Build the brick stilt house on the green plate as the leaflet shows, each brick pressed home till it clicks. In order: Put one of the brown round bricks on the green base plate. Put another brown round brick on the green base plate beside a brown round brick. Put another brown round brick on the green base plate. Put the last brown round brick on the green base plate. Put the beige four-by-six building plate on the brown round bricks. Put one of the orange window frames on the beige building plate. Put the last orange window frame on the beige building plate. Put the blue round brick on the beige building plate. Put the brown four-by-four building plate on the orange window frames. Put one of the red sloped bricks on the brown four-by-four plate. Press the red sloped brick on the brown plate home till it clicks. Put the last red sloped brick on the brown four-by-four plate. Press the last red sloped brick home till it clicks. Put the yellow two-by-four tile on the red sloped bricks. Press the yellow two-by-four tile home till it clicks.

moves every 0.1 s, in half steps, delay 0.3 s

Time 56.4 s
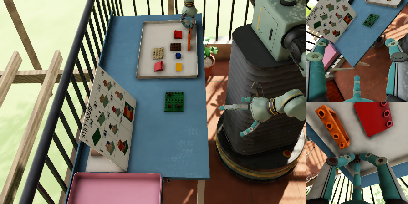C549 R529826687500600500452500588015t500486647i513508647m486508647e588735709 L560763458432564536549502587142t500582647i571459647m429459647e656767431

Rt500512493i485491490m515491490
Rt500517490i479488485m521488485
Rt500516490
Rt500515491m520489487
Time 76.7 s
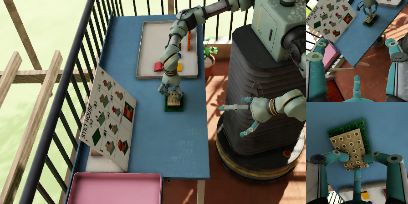C549 R498824543501600496436503577038t500471633i522513632m477514633e522760611 L560763458432564536549502587142t500582647i571459647m429459647e656768431

Rt500513492i495492496m505490495
Ri495491496m506490495
hold
R502502502
R502506502
R502512502
R502518502
R502520502
R502524502i496491497m505489496
R502524502
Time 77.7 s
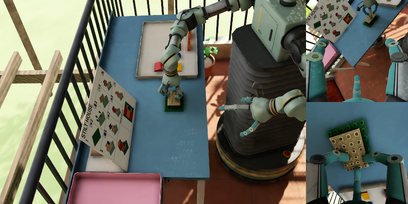C549 R498824543501600496436503577039t500471632i522513632m477514632e522760611 L560763458432564536549502587142t500582647i571459647m429459647e656767431

Rt500511496i490494494m511493494
R501518504
R501512504
R501506504
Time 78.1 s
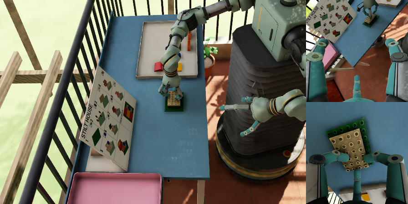C549 R498825543501600496436503577039t500470631i522513631m477514631e522761611 L561763458432564536549502587142t500582647i571459647m429459647e656767431

R501500504
R501498504
hold
R501498504
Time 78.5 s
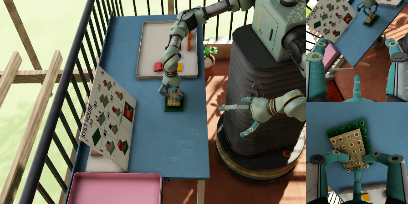C549 R498825543501600496436504577039t500471631i522513631m477514631e522760611 L560763458432564536549502587142t500582647i571459647m429459647e656767431

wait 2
Rt500505498i495496497m506496497
R500496502t500499500i499500500m500499500
Rt500498500i501501500m499501500
R500494502m498501500
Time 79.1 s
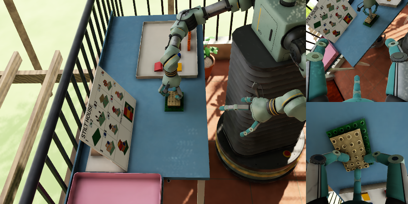C549 R498825543501600496437504577039t500471632i522514632m477514631e522760611 L560763458432564536549502587142t500582647i571459647m429459647e656767431

R502484502i502501500
R502472502m499500500
R502464502
R502464502i502500501m499500501
R502472502m499500501
Rt500501501
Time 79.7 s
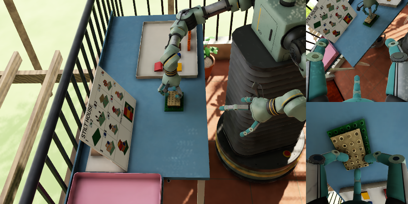C549 R498822543501600496436503577042t500469632i524515632m476515631e521758612 L560763458432564536549502587142t500582647i571459647m429459647e656767431

hold
Rm499500500
R502496502
hold
